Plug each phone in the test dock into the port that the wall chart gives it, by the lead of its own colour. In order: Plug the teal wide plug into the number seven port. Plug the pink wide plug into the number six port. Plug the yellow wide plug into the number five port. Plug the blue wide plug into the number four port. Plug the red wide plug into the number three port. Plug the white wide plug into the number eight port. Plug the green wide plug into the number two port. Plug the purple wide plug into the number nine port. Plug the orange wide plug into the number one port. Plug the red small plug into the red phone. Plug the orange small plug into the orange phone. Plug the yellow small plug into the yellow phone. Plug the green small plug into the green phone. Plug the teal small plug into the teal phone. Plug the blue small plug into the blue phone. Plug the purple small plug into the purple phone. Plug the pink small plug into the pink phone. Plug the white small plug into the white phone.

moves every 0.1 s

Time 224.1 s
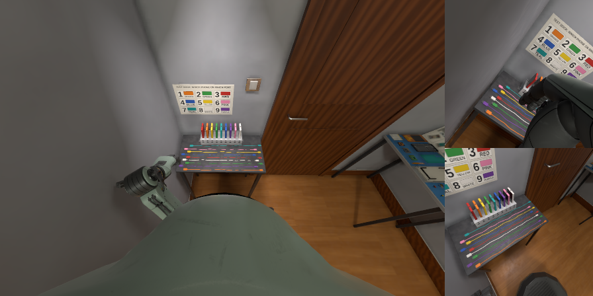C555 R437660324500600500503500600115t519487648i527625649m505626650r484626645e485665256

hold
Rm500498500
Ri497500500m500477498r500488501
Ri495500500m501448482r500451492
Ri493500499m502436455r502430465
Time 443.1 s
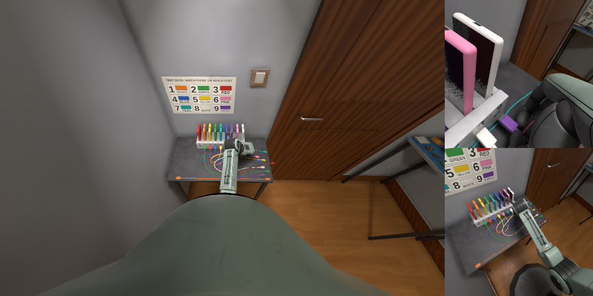C555 R534710389489596525597505524001t523541629i525569631m508553579r487551570e503661278

R500499506
R500500505
Rm500500501
Rt502506498m500501500
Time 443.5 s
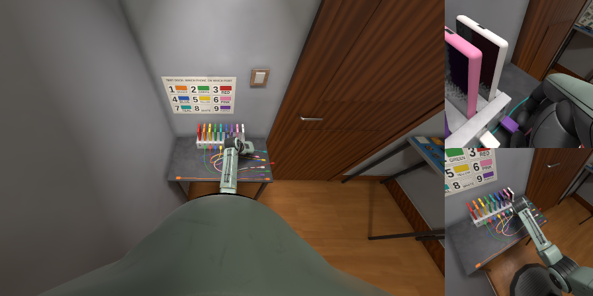C555 R534710391489596525597505524002t521540629i525569631m508553579r487550570e503660280

Rt502506497i501495497m500501499r500501499
Rt502507497i501494497m500501497r500501498
hold
Rt502508496i501493497
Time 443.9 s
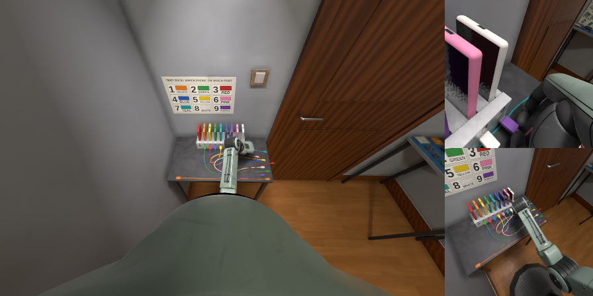C555 R534710391489596525597505524002t522540629i525569631m508554577r486551568e503660280

R499500502t502510495i501492496
R499500504t503516492i503487493m500499501
R499499506t504520489i504483490
R499498509m500500499
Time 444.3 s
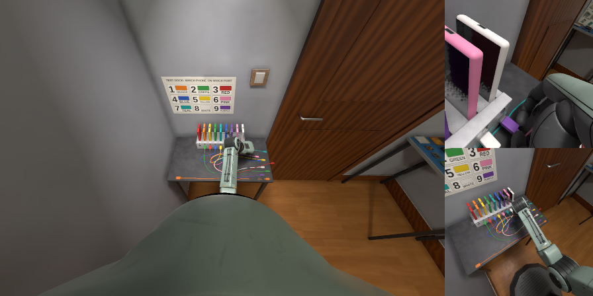C555 R534710392489596525597505524001t520541629i524569631m508553577r486551568e503660281

R498498510500500500500i502482488
R497499510i504482489r500501499
R497498511
R497498511
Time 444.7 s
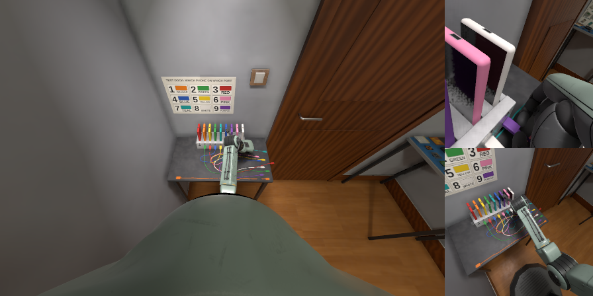C555 R534710394489596524597505523002t519541629i524569631m508554576r486552567e503659283

hold
hold
R499499504t504515492i503486492
R500500500t501505498i501495498
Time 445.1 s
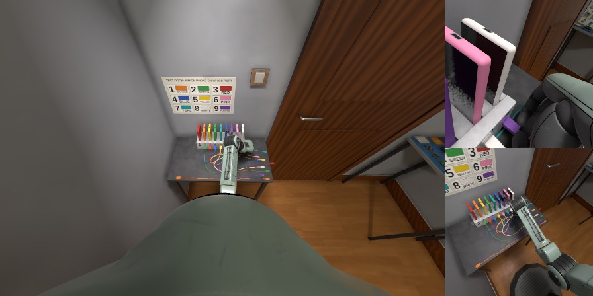C555 R534710393489596525597505523002t520541630i525569631m508554576r486552567e503659283

R500499496t499500500i500501500
R500496492t499499500
R499487490
R497477490500499500500t500497500i499503500m500500501r500499501
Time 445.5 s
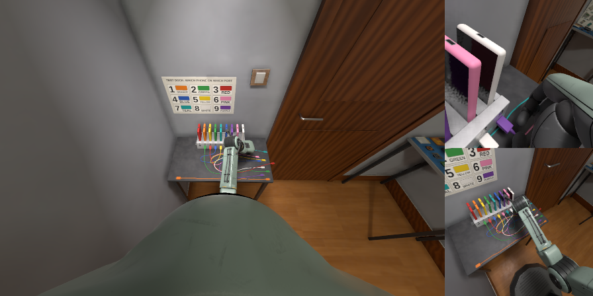C555 R534706390489596525597505524003t519540629i524570631m508554576r486552567e503660279

R489476485499494499500t502498500i499504500m500499506r500498505
R479480480499489498500t503501499i500502499m500499507r500497508
R470487478499485498500t503499499i500503499m500500507r500497508
R464494478499482499500t502497499i500504499m500500507r500499506
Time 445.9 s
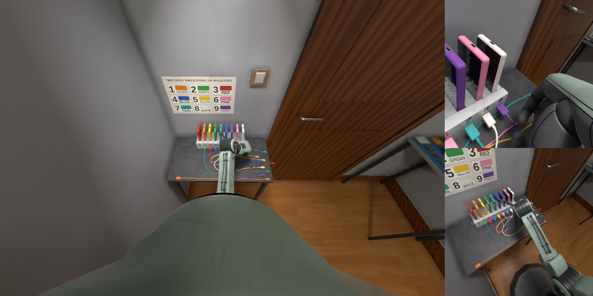C555 R524698381487597522591503541006t522539629i524574630m508553583r487548576e501663270

R462498480499481500500m500500506r500500504
R462500482499481501500m500499504r500500503
R462501483499481501500m500500502
R462502482499481501500
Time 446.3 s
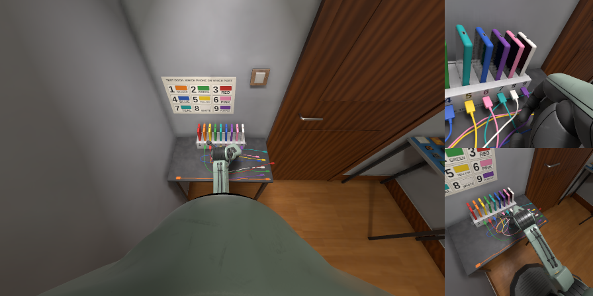C555 R507698373482597516576503565010t522536628i524577630m508552589r487548580e499666259

R462502482499481501500m500500501
R462501482499481501500
R462501482499481501500
R461501482499481501500
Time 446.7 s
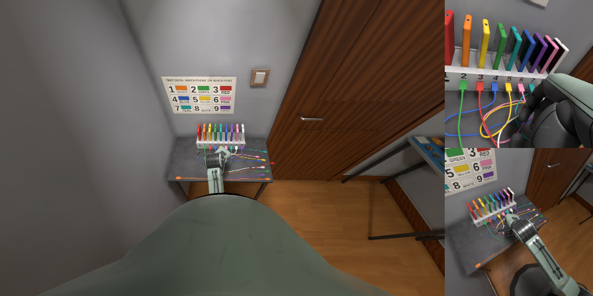C555 R490698365478597509554504584010t522536628i524577630m508552589r487548580e498667250

R461501482499481501500
R461501483500481501500
R462502482499481502500
R462501482499481502500
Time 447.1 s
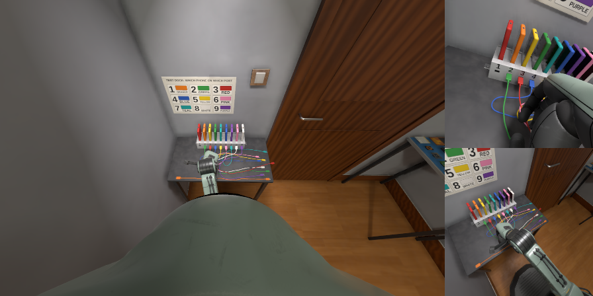C555 R473699357476597502529505596010t522536628i524577630m508552589r487548580e499667245

R461501483499481501500
R460501483499481501500
R461501482499481501500
R461503483499481501500
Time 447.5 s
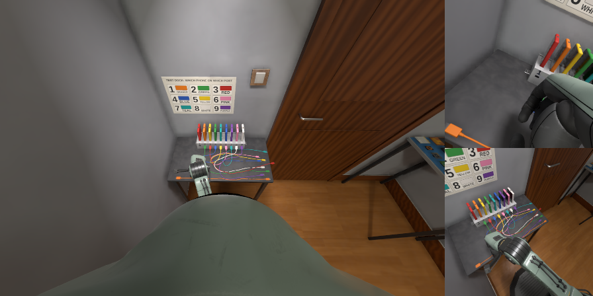C555 R456699349477597494500506600010t522536628i524577630m508552589r487548580e499667243

R462508486499484501500
R465513490499488502500
R471519494
R478521499500498501500
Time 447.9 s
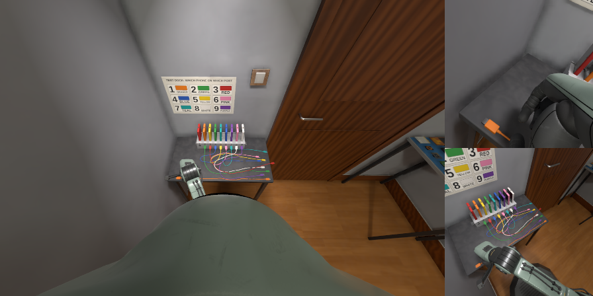C555 R442705345477597490486507599010t522536628i524577630m508552589r487548580e499667245

R488514500
hold
R500500500
hold
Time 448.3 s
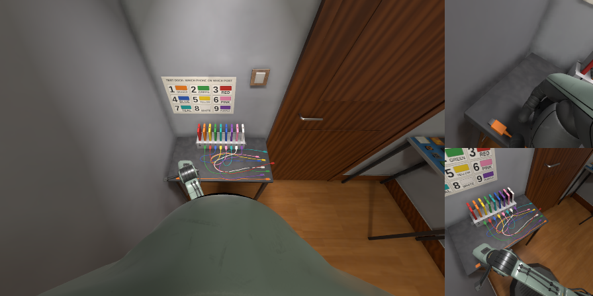C555 R439708345477597490485507599010t522536628i524577630m508552589r487548580e498667245

R499502501t500501500
R494509503500499500500t500502500i500499500m500500499r500500499
R489515504500498500500t500501500m500500501r500500501
R491516504500498500500t500501500m500500499r500500499
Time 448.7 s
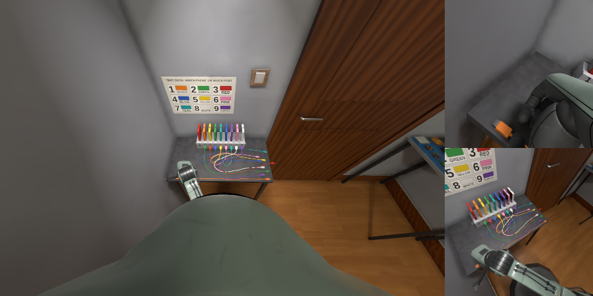C555 R437712346477597489483507598008t522537628i524576630m508552589r487548580e498667247

R495515502t500499500m500500501r500500501
R498514500
R500512500
R500507499
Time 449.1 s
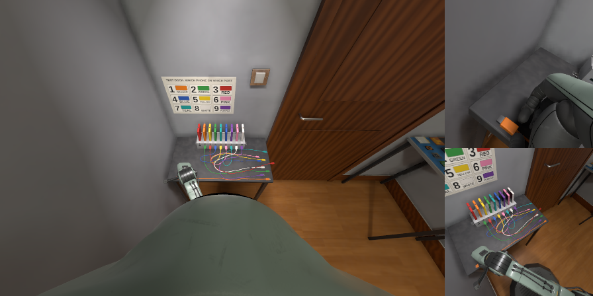C555 R436718347477597489483507598008t522536628i524576630m508552590r487548580e497667247

R500502500
hold
Rt500501500i500500501
Rt500505500i500496501
hold
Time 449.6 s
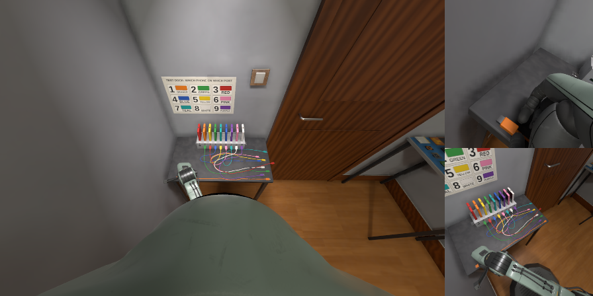C555 R436718347477597490483506598007t522538628i524575630m508552590r487548580e497667247

R500502499i500496501
Ri500496500
Rt500502500i501496500
Rt500497500i500498500
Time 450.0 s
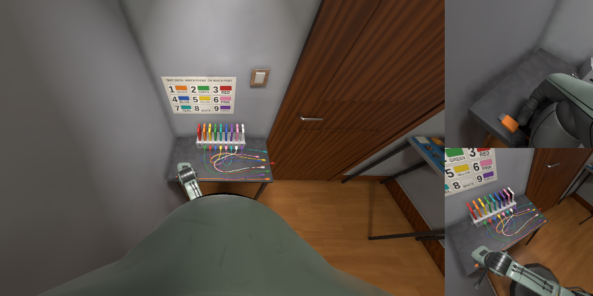C555 R436718347477597490483506598001t522541629i524570630m508552590r487548580e497667247

Rt500500499m500500499r500500499
Rt500502498i500498499m500499496r500500496
R500499499t500504499i500497499
R500497499m500500496r500500496
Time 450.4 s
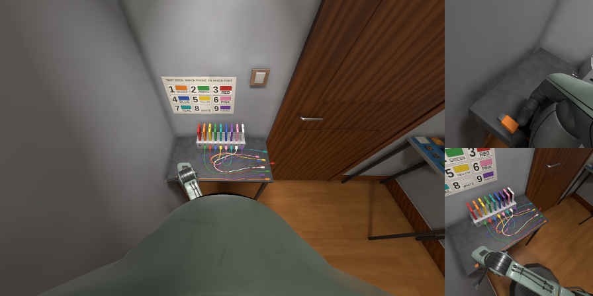C555 R436718347477597489483507598001t522540628i524569630m508552587r487548577e497667247

R500493500m500500496r500500497
R500491500t500502499i500498499m500500496r500500497
R500489500m500500497r500501497
R500489500m500501498
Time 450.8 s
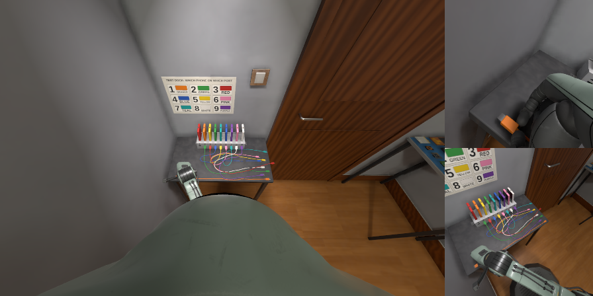C555 R436714346477597489483507598001t522540629i524569630m508552582r487549573e497667247

R500492501m500501500
hold
hold
hold
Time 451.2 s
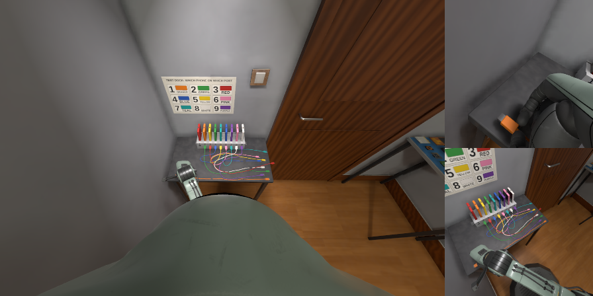C555 R436712347477597489483507598001t522540629i524569630m508553582r487549572e497667248

R506487500t501503499r500500501
R513472500m500500499r500501500
R518462502500503500500t501504498i501497499r500501499
R521461505500506500500t501505498i501496499m500501498r500501498
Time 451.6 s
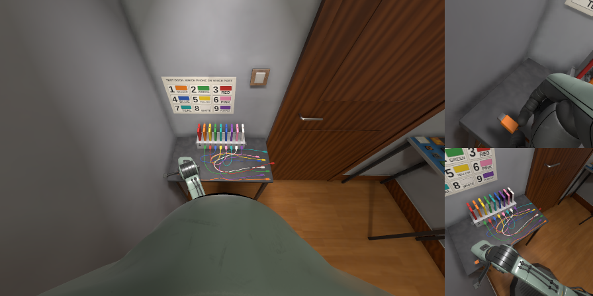C555 R442699347476597491486506599001t522540629i525569630m508553581r487550572e497667248

R518469509500511500500i501496498m500501497r500501497
R513481513499516500500t501506498i501495498m500500497r500501497
R509489515499517499500t501506497i501494497m500500497
R506493516500517499500t501507497r500500498
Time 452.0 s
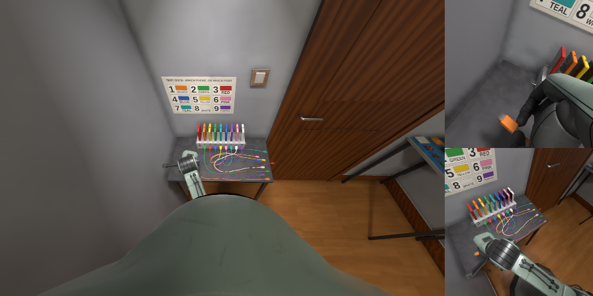C555 R447691353475597496509507599002t523541629i525569631m508553577r487551569e496666251

R505497515500518499500m500501498r500500499
R505499515500518499500
R505500514500518500500
R504500515501518500500
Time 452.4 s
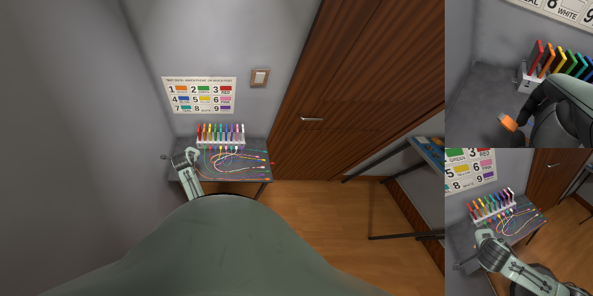C555 R450691360474597503536507593002t523541629i525569631m508554576r487551568e493666256

R504501515500517499500
R503501514500517499500
R503501514500518499500
R504500515500518499500
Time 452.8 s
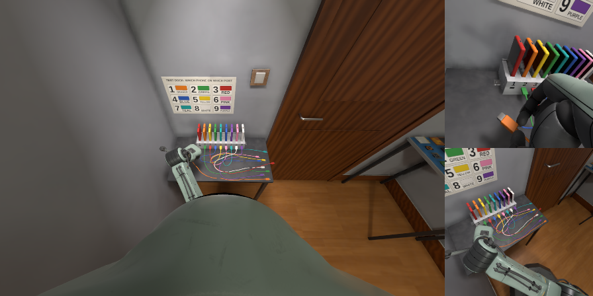C555 R451692367477597509560507580002t523541629i525569631m508554576r487551568e489665263

R504501515500517500500
R504502515500517500500
R504503515500517499500
R504504514500518499500
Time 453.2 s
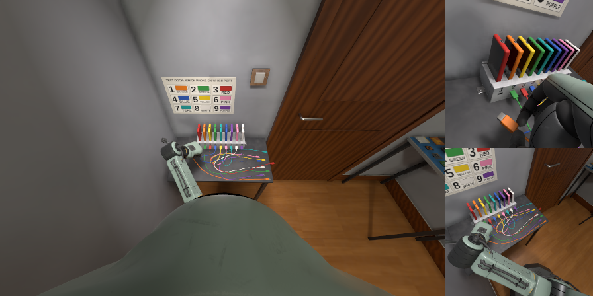C555 R453693374481597515579506561002t523541629i525569631m508554576r487551568e484662271

R505506514501518500500
R507509515501517500500
R509514515500517499500
R510520514500517500500
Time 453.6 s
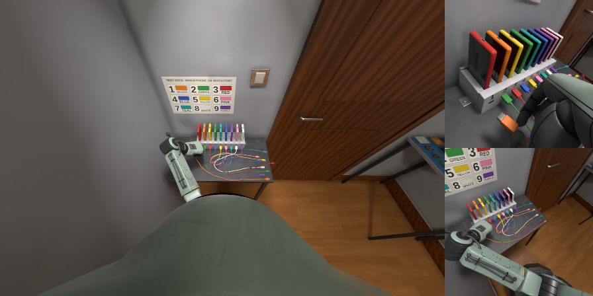C555 R457698380486597520593506537002t523541629i525569631m508554576r487551568e480659279

R512526513500515500500
R513528512500513500500
R509521511500509500500
R506513512500505500500
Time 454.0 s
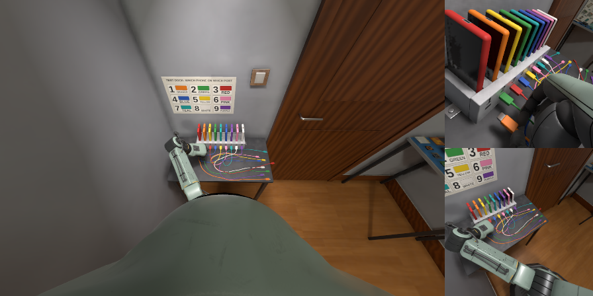C555 R462708386489597522598506521002t523541629i525569631m508554576r487551568e478656285

R503506513
R501503513
R500500509
Rt500506498
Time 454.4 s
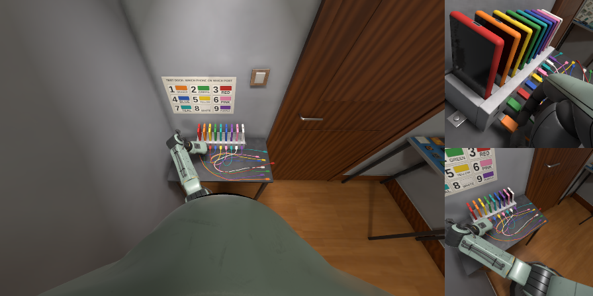C555 R462710390489597522598506520002t523541629i525569631m508554576r487551568e477653290

R500500500t500505498i500495498
Rt500504499i500497499m500500501
Rt501504498m500499502r500500502
Rm500499503r500499502
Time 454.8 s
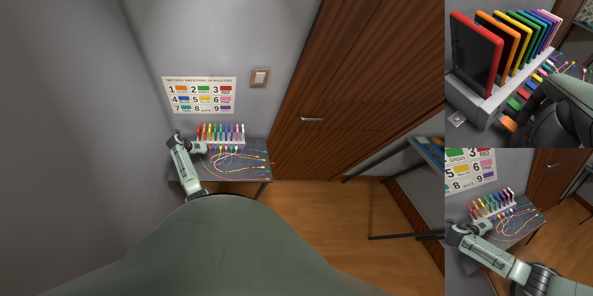C555 R462710390489597523598506520001t522541629i524569631m508554577r487551569e477654290

R500500502r500499502
R500499504499501500500
R500499506
R500500506499501500500
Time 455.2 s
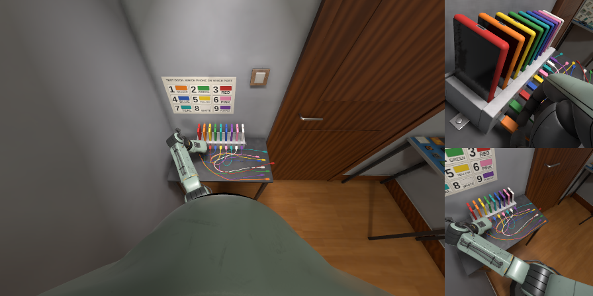C555 R462709392490597521598506519001t522541629i524569631m508553579r487550570e476652292

R500500504
Ri501496498
Rt501505498i501495498m500500499r500501499
Rt501506497i501495497m500501498
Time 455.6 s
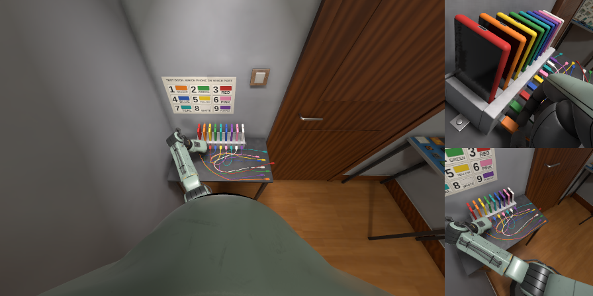C555 R462709392490597521598506519001t522540629i524569631m508553578r487551570e476652293

Rt501507497i501494497r500501498
R500500504t502512494i502489494r500500499
R499500506t503518490i503484490
R499500508t504519490i504483490
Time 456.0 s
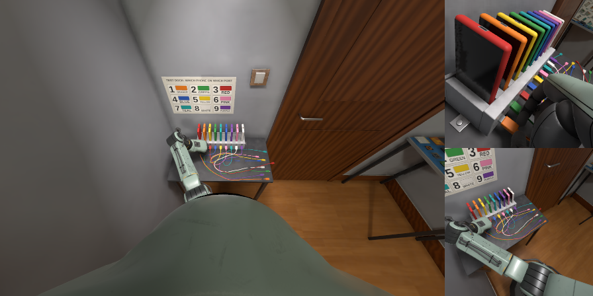C555 R462709393490597521598506518002t521541629i526569631m508554577r487551568e475651294

R498500510i503482489m500500499
R497500511t504520490r500500499
R497500511t506520489
R497499512t506520489
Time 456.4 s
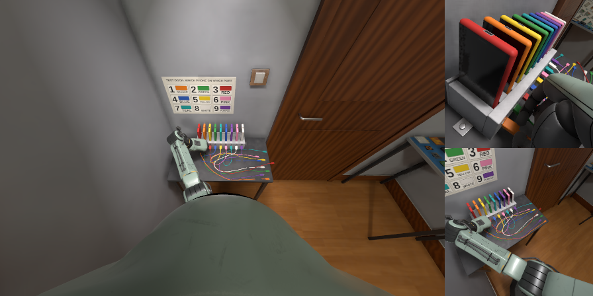C555 R462709395490597521598506518001t519541629i525569631m508554576r487551567e475650296

hold
hold
R497500507t506518490i503483490
R499500504t503509496i501491496
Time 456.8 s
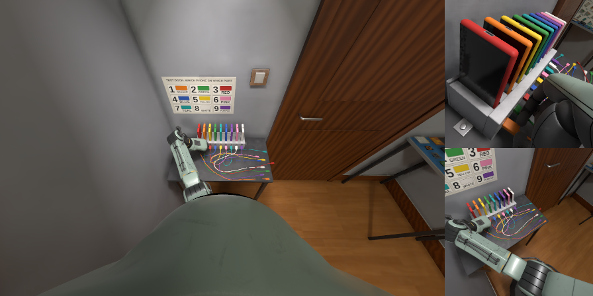C555 R462709395490597521598506518001t518541629i524569631m508554576r487551567e475650296

R500500500t501500500i501500500
R500499495t500499500i501501500
R500495492
R500487490500499500500t500498500i500502500
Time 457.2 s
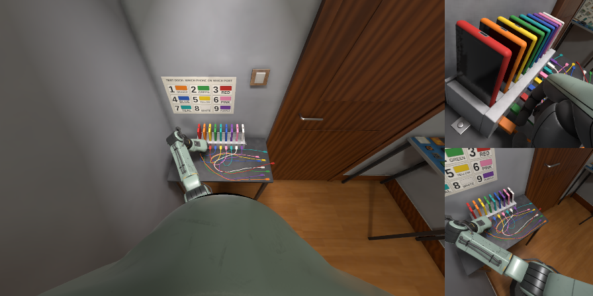C555 R463707392490597521598506519003t519540629i525570631m508554576r487551567e476652293

R498478490500498499500t501497500i499504500m500499504r500499503
R490477486499495499500t502499500m500500507r500498507
R487480482499490498500t503501499i499501499m500500507r500498509
R503487482499486498500t502500499i499501499m500500507r500498507
